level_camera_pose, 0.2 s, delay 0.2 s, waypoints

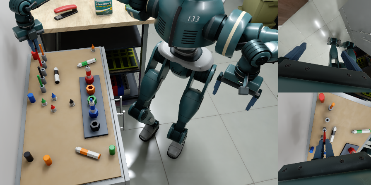R -440 752 873, 0 100 0, 76 0 65, 8. L 350 662 536, 0 100 0, -84 0 55, 110. Base. Camera 939, 3 77 64, 100 -4 0
R390688468500600500576500565008 L587666384500600500416500555110 B500500500

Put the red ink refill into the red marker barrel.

R425674461501600500565499576000
